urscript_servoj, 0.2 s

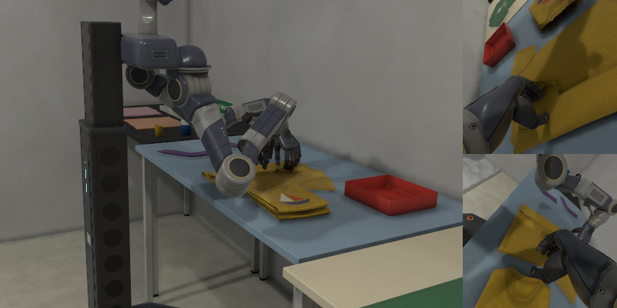R joints 74 48 -74 117 84 -94 -46, 349 -181 108, 1 0 -100, 15 99 0, 36, tips 15 21 124, 21 72 125, 4 72 125, -13 73 122, -27 74 110. L joints -33 57 48 55 -10 -98 -88, 562 24 25, 0 14 -99, -5 99 14, 36, tips 15 -21 124, 21 -72 125, 4 -72 125, -12 -73 121, -27 -75 109. Torso joints 545. Base. Camera -499 -1603 564, 45 86 -25, 89 -46 2
servoj([1.2964, 0.8413, -1.2957, 2.0395, 1.4658, -1.6414, -0.8016]) # right
rq_move(159) # right
set_thumb([0.015, 0.021, 0.124]) # right
set_index([0.021, 0.072, 0.125]) # right
set_middle([0.004, 0.072, 0.125]) # right
set_ring([-0.013, 0.073, 0.122]) # right
set_little([-0.027, 0.074, 0.110]) # right
servoj([-0.5676, 0.9867, 0.8395, 0.9652, -0.1711, -1.7108, -1.5446]) # left
rq_move(159) # left
set_thumb([0.015, -0.021, 0.124]) # left
set_index([0.021, -0.072, 0.125]) # left
set_middle([0.004, -0.072, 0.125]) # left
set_ring([-0.012, -0.073, 0.121]) # left
set_little([-0.027, -0.075, 0.109]) # left
set_torso([0.545])
set_base([0.000, 0.000, 0.0000])

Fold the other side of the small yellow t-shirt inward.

servoj([1.2895, 0.8568, -1.2762, 1.9960, 1.4778, -1.6458, -0.8387]) # right
set_index([0.021, 0.073, 0.125]) # right
set_little([-0.027, 0.075, 0.110]) # right
servoj([-0.5961, 0.9816, 0.8364, 0.9730, -0.1671, -1.7024, -1.5198]) # left
rq_move(158) # left
set_middle([0.004, -0.073, 0.125]) # left
set_base([0.000, 0.000, -0.0002])
